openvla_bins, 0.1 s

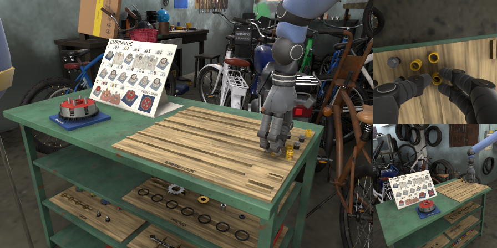R 254 60 829, 0 93 37, -70 27 -66, 12, tips 0 -18 177, 15 17 178, -15 17 178. Base. Camera 403, 0 -93 -37

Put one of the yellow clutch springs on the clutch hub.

128 128 128 128 128 128 5 128 129 128 128 127 128 128 127 128 128 128 128
